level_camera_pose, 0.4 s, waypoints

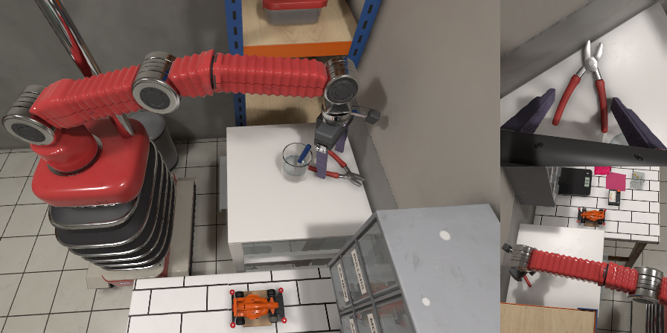R 226 671 454, 14 98 -10, -60 0 -80, 103. Camera 874, -1 84 54, 100 2 0
R556668363514598490440500420103

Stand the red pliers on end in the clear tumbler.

R556671363514598490440500420103
